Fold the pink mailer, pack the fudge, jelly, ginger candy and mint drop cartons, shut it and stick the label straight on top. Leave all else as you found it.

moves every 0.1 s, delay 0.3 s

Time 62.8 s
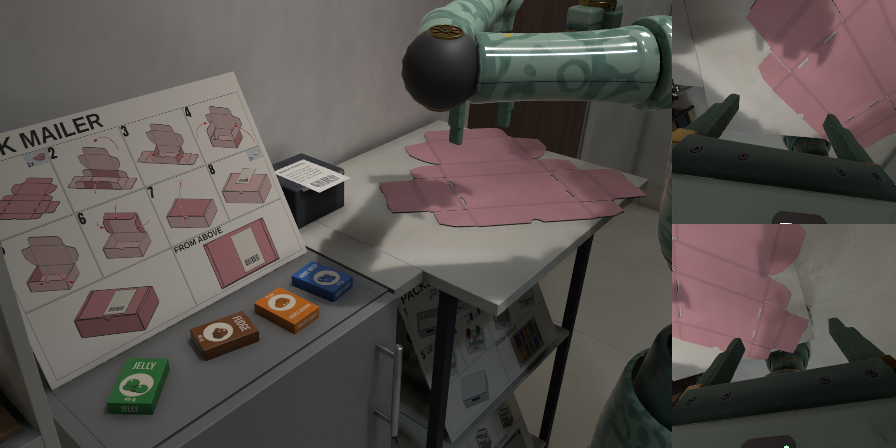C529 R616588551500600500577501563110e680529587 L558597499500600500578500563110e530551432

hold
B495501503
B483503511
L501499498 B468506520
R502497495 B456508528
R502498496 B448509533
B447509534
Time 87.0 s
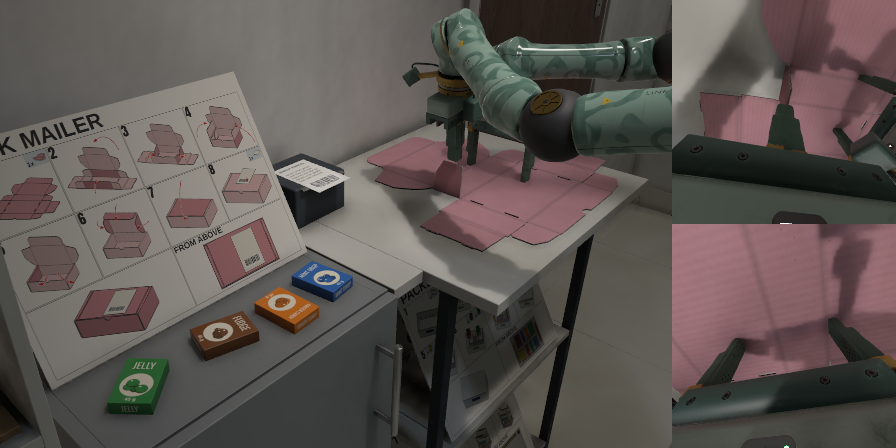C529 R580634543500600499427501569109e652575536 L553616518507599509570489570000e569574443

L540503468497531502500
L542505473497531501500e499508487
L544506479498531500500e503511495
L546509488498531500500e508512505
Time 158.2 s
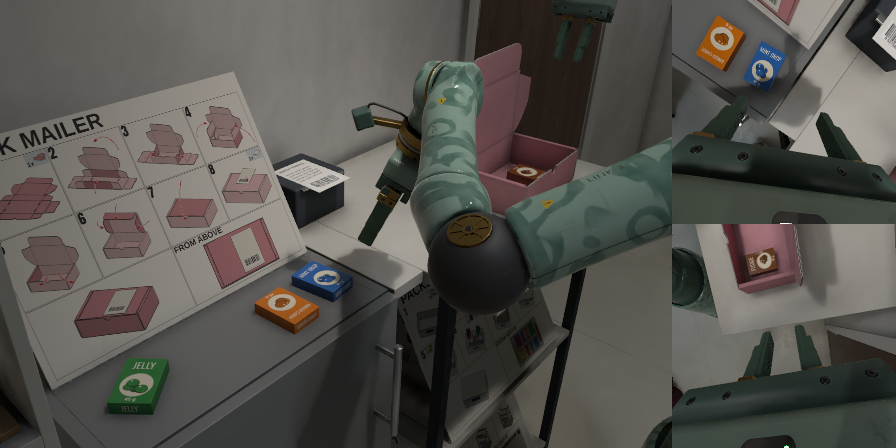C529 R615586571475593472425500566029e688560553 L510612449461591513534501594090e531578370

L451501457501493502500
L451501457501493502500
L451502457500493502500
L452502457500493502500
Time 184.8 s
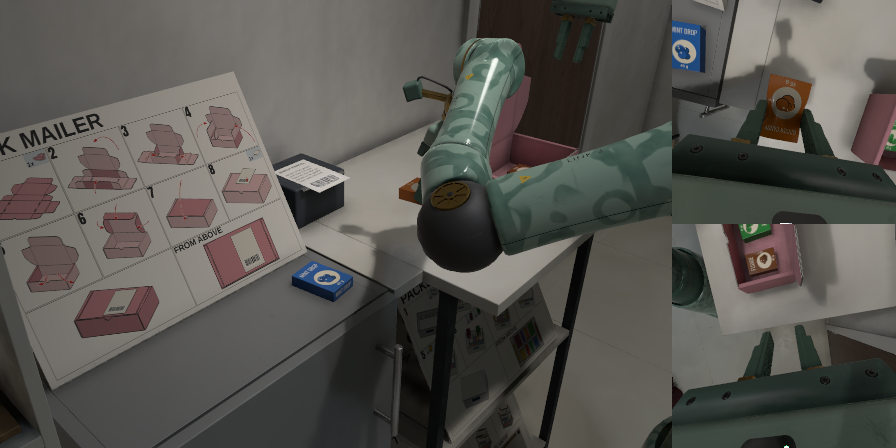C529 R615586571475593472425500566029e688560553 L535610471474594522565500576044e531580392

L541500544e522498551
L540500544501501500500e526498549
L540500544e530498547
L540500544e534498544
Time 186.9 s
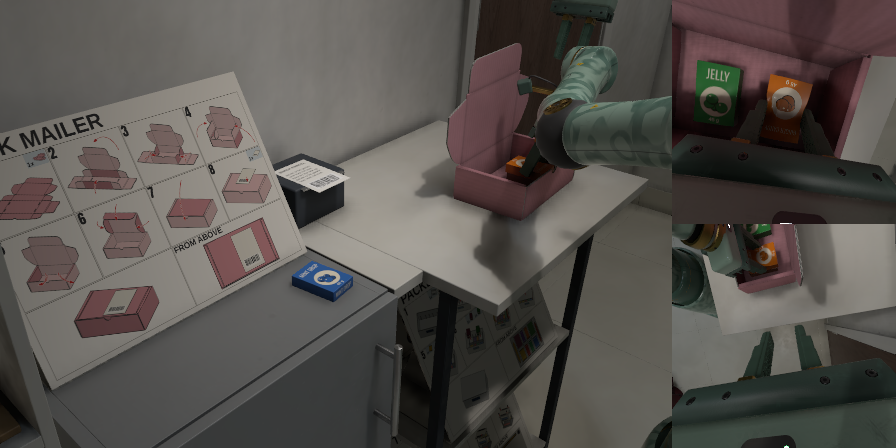C529 R615586571475593472425500566029e688560553 L593628533474594523566500575044e578580454

L501485498
L503461496
L495452487
L480464473e464492487
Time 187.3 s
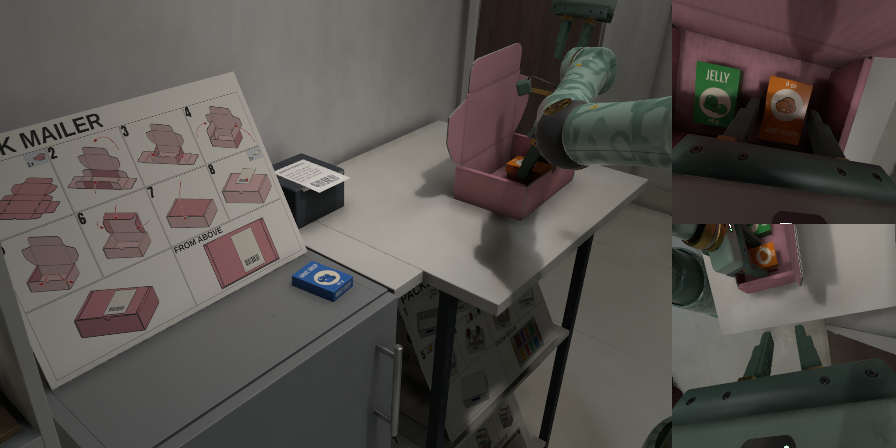C529 R615586571475593472425500566029e688560553 L593629533474594523566500575062e578580453

L466480462
L459491455499499500500
L457497453
L457499453
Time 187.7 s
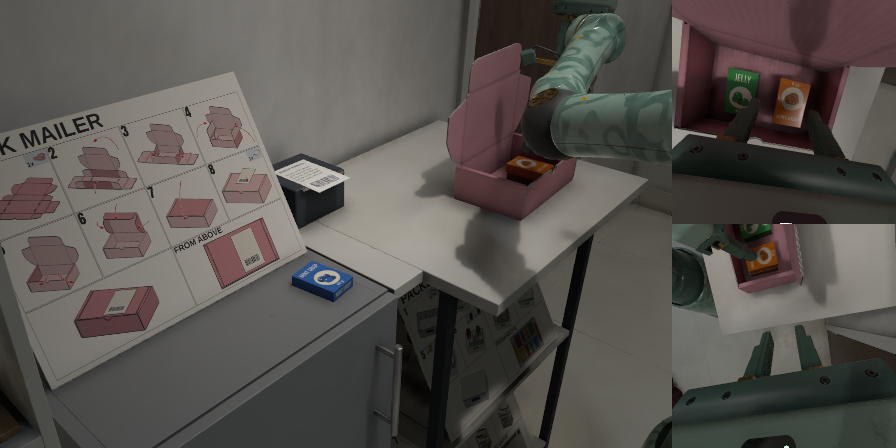C529 R615586571475593472425500566029e688560553 L590613527474594523566499575062e570576451

L457499453499498500500e462504455
L456499452e466505452
L457500453e470504450
L457500453e473502448
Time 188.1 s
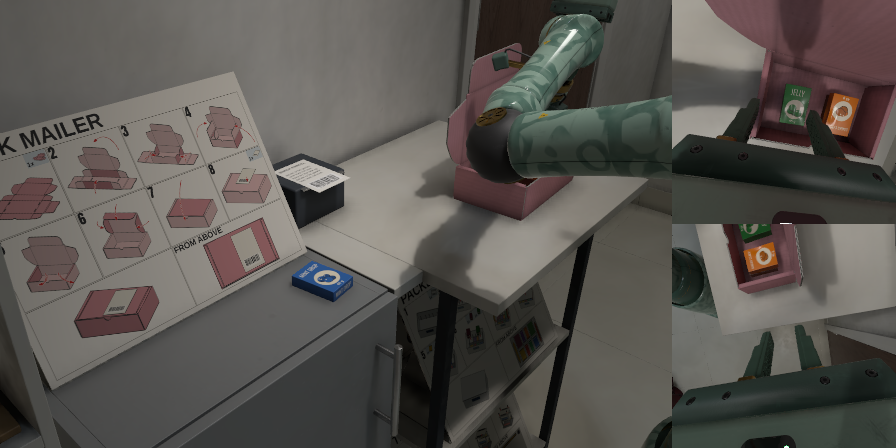C529 R615586571475593472425500566029e688560553 L573611508474594524566499575062e549577436

L457500454499499500503e479503447
L454502455499498500500e484504446
L452504458e489504447
L451505460499498500500e494504449
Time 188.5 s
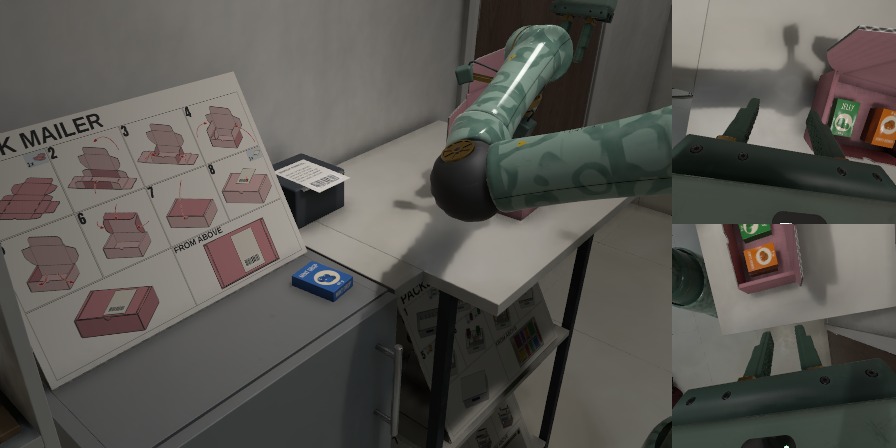C529 R615586571475593472425500566029e688560553 L554610489474594523565499576062e536579414

L451505460499498500500e497503451
L451506460499498500500e500501453
L451506461500497500500
L451505461
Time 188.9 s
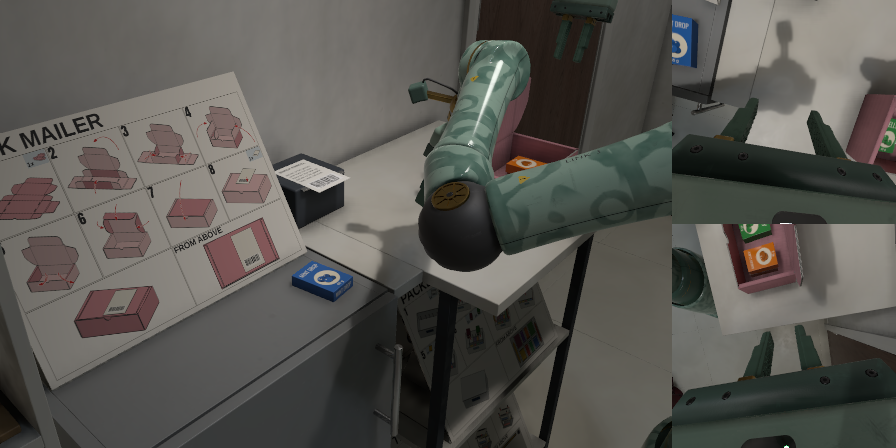C529 R615586571475593472425500566029e688560553 L535612471474594522563499578065e531581391

L451505461500498501500
L452505461499498501500
L462503469
L482501485500499501500
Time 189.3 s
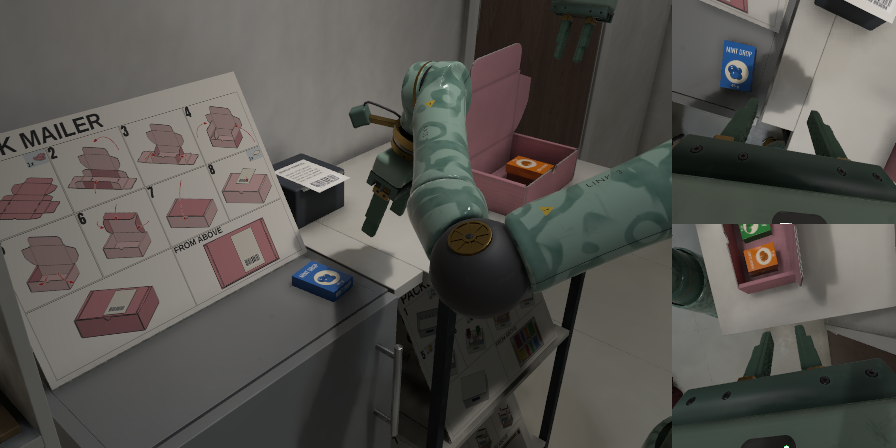C529 R615586571475593472425500566029e688560553 L514614454474594521560499580065e532581372

hold
L501500500
hold
hold
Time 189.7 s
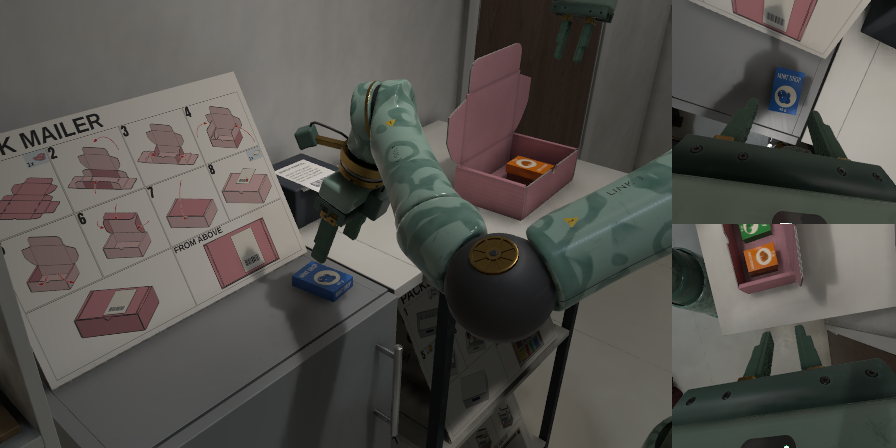C529 R614586571475593472425500566029e688560553 L498616442473594520559500581065e533578362

L498511504
L495522508
L493528509
L493527508500499500500
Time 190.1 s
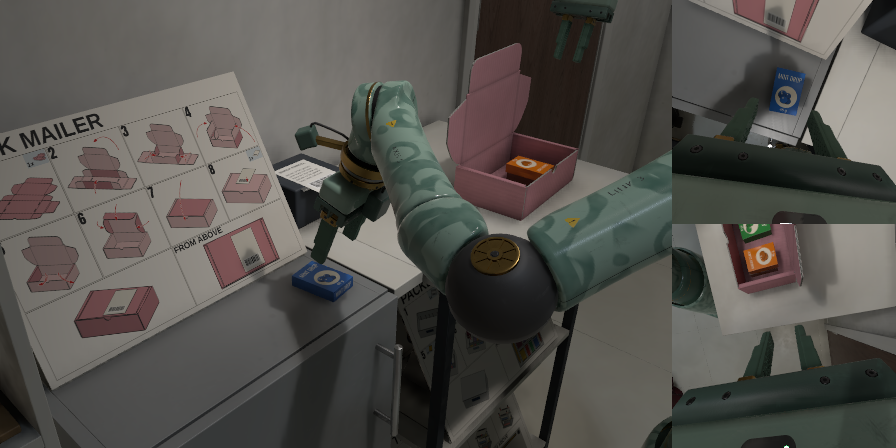C529 R615586571475593472425500566029e688560553 L498616442472594520559500581065e534578362

L495525505
L497521503
L499514501
L500507500
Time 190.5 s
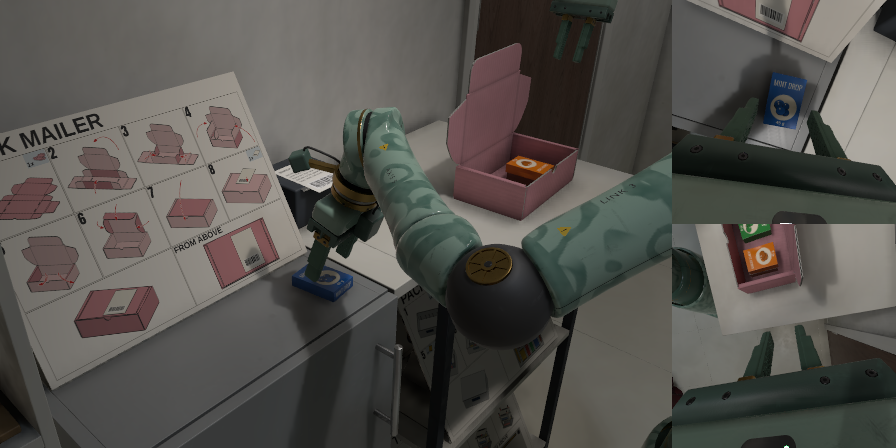C529 R615586571475593472425500566029e688560553 L496625445472594520559500581065e535584366

hold
hold
hold
L500500500500500500479
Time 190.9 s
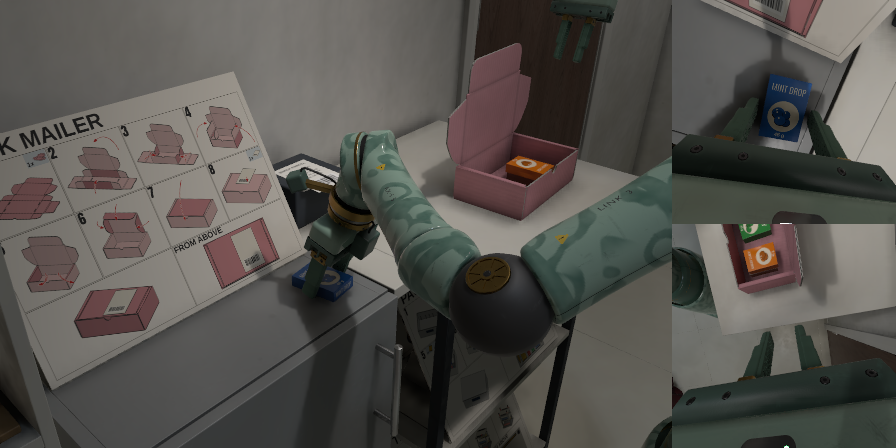C529 R615586571475593472425500566029e688560553 L495633446472594520558500582065e536587368

hold
hold
L500500499500500500497
hold
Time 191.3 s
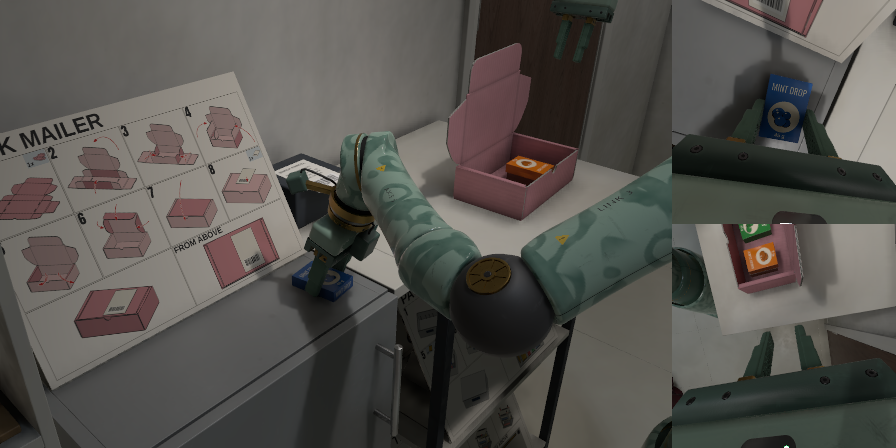C529 R615586571475593472425500566029e688560553 L495634446472594520558500581045e536587368

hold
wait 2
L502476501
L506454503
L520454513500501500500
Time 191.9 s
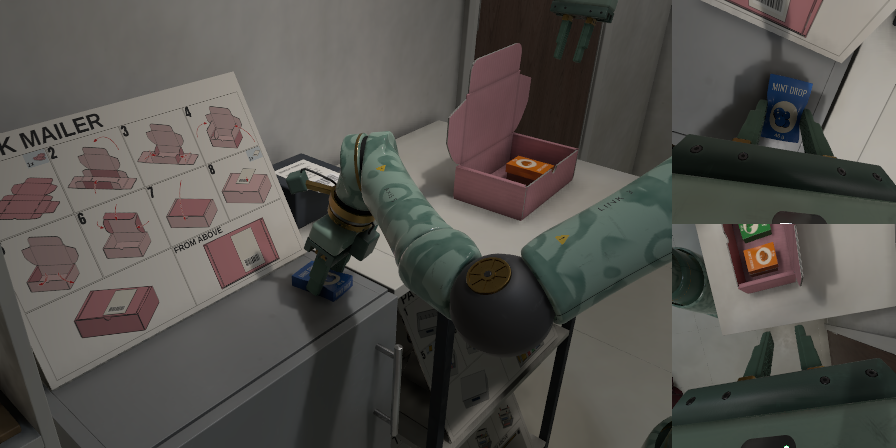C529 R615586571475593472425500566029e688560553 L495634446472594520558500581043e536587368

L536469523500502500500
L545481530500502500500
L548487532500502500500
L549490532500502499500
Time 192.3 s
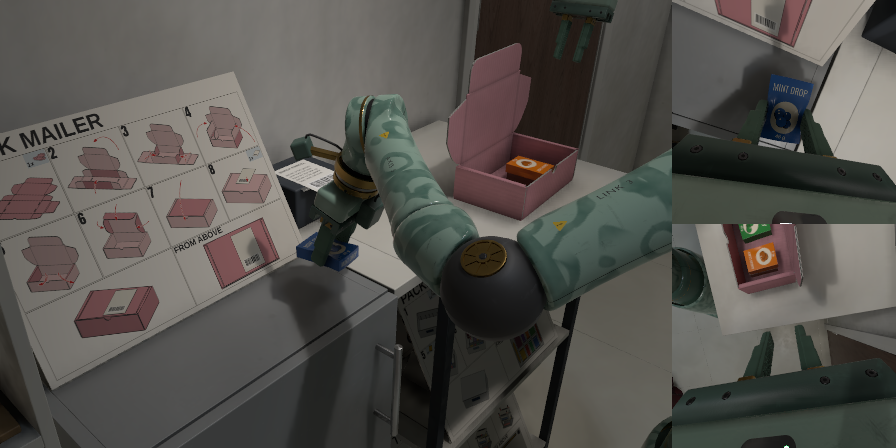C529 R615586571475593472425500566029e688560553 L498620448472594520558500581043e533582369

L550491532500502499500
L549491531500502500500
L549491532500503500500
L549491533e504496545
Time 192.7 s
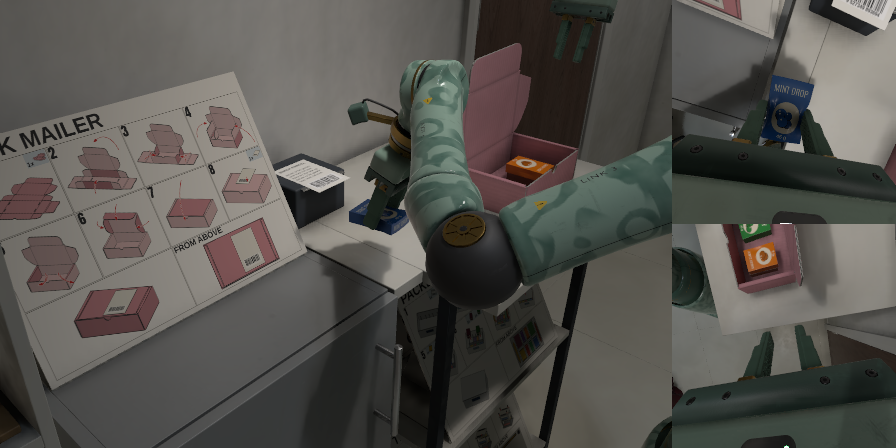C529 R615586571475593472425500566029e688560553 L515614460472594521560500580043e531581380

L548492534500502499500e507495547
L545495537e511495549
L542498540500501500500e515495550
L541500542500501500500e520497550
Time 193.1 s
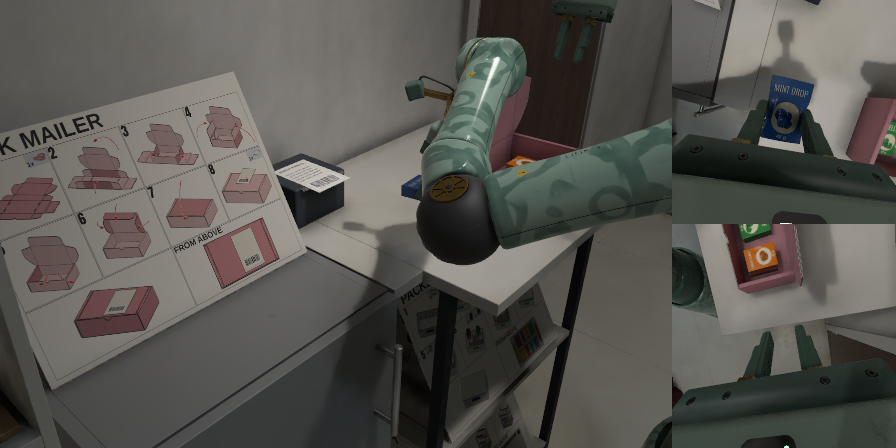C529 R615586571475593472425500566029e688560553 L538610475473594521563500578043e531580397

L540500543e525498548
L540501543501501500500e529499546
L539502543e533500542
L537509542501501500500e536505538
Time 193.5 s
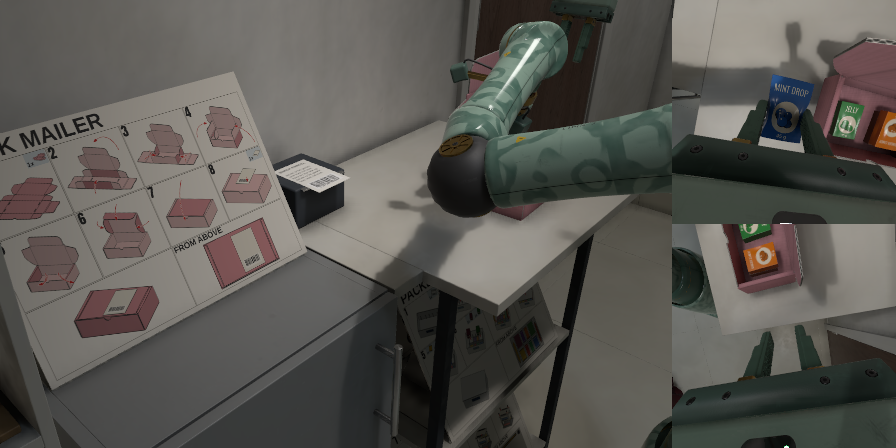C529 R615586571475593472425500566029e688560553 L557609492473594521564501577043e538577419

L532518537
L521535523501501499500
L509546509
L501538501
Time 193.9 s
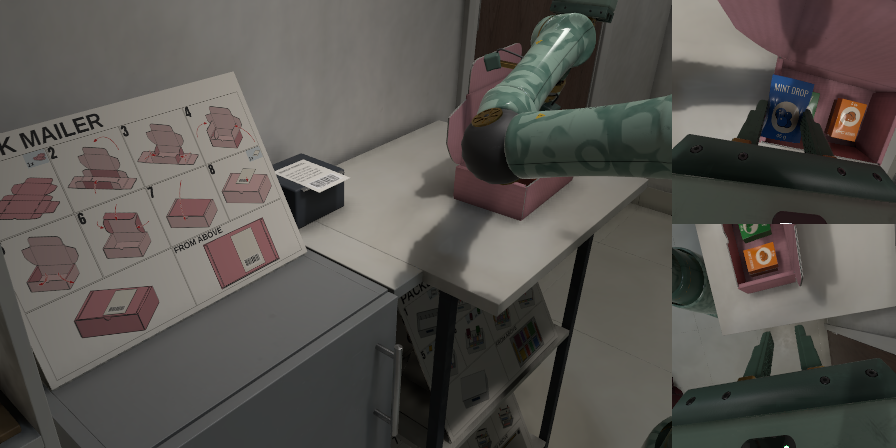C529 R615586571475593472425500566029e688560553 L573611511473594521565501576043e552577438

L499521499501501500500
L499507499
hold
hold
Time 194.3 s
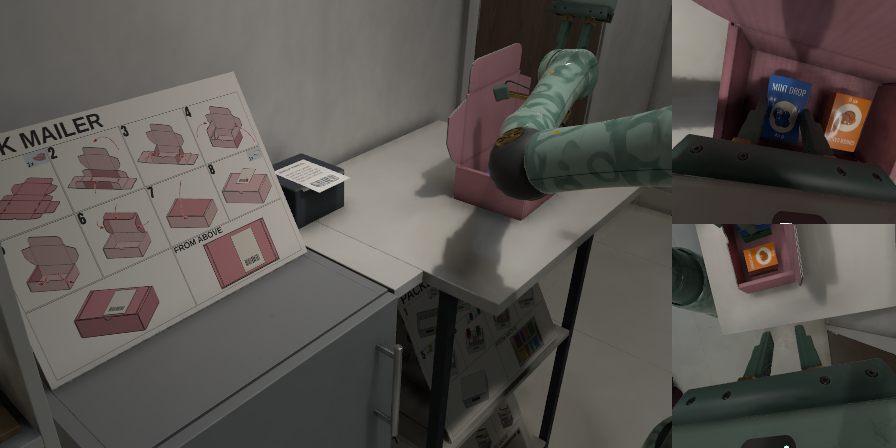C529 R614586571475593472425500566029e688560553 L579627517474594521565500576043e560586441

hold
hold
L500501499500500500519
hold
hold
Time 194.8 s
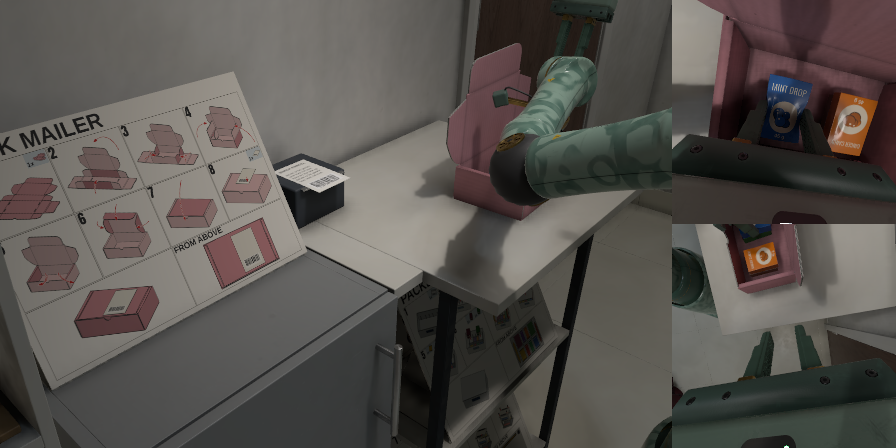C529 R615586571475593472425500566029e688560553 L579628517474594522566500575043e560586440

hold
L500494499
L501471497501501500500
L499450493502504500494
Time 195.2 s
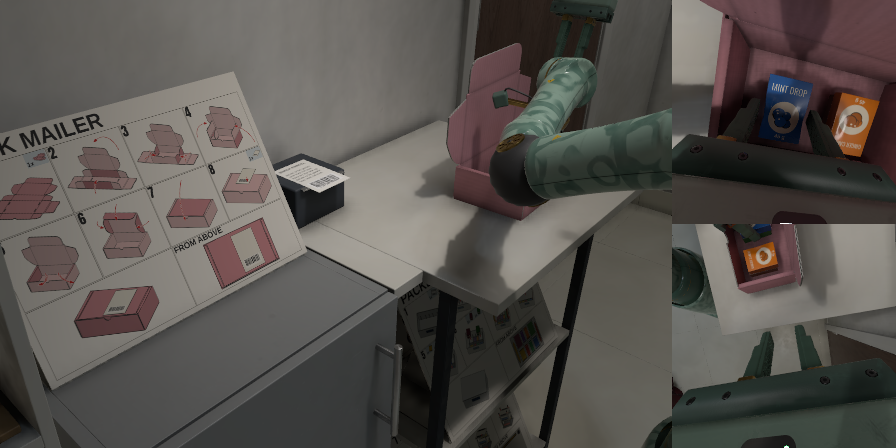C529 R615586571475593472425500566029e688560553 L579629517474594522566500575062e560587440

L492448482506514500500
L484458472509524501493
L479469466511530501500e464512449
L478477464512532501494e470520441
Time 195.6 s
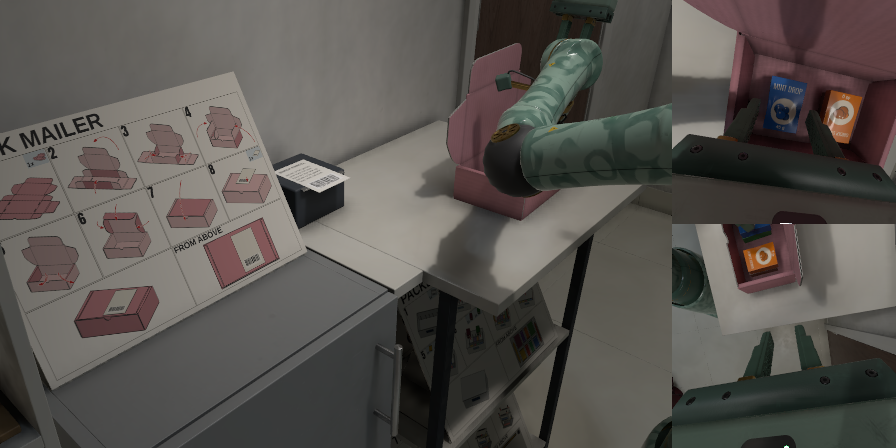C529 R615586571475593472425500566029e688560553 L579621516475594524567499574061e557582440

L477480463512532501500e476521436
L474481461512532501495e481517433
L469481459512532501500e486513430
L464483458512531501500e492508431
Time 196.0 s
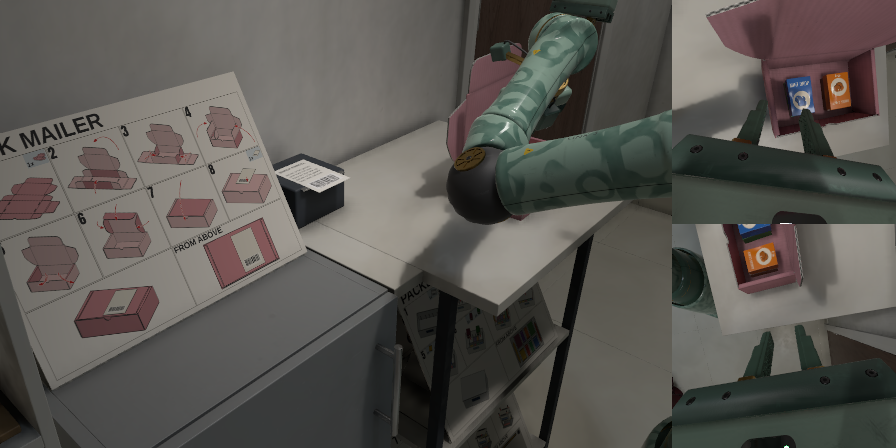C529 R614586571475593472425500566029e688560553 L572605504486589544589492546042e542585420

L460484458511529501500e496503437
L458485459511528501495e499498447
L457485458511528500500e499494456
L456485457511527500500e499491466
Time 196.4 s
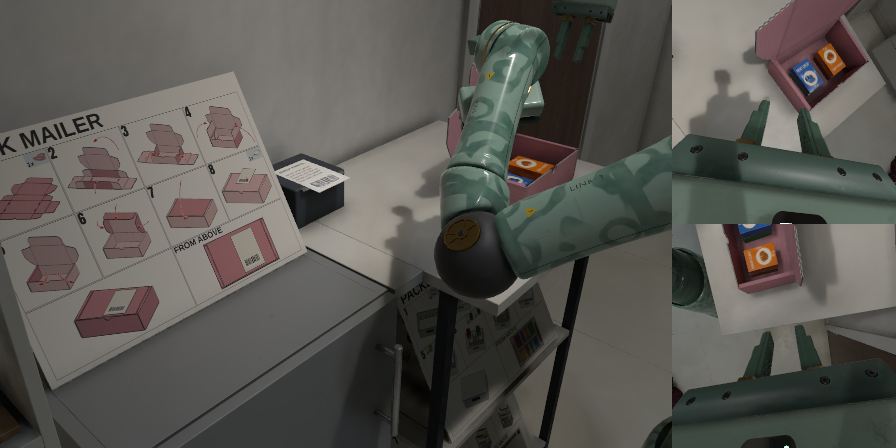C529 R615586571475593472425500566029e688560553 L558596485512578561599489494038e536591392

L456485457511527501500e497487477
L461486461510525501500e495485487
L476491476506516500500
L492496491502506500497
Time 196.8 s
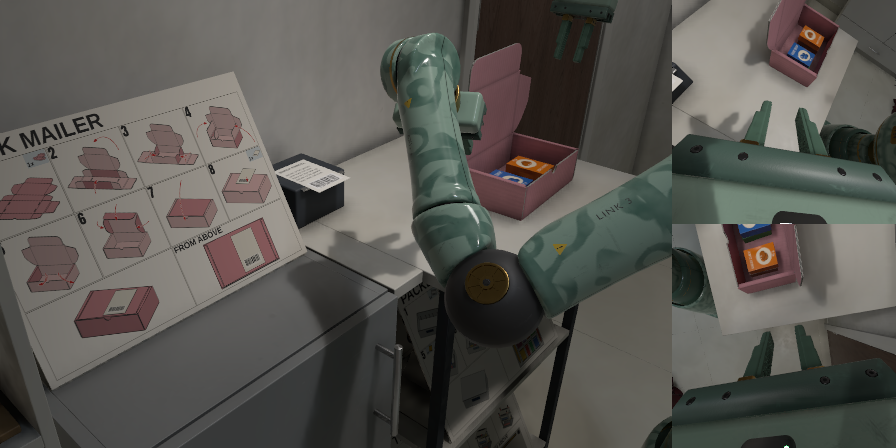C529 R615586571475593472425500566029e688560553 L543591470534570563591493459033e536589373

hold
hold
hold
hold
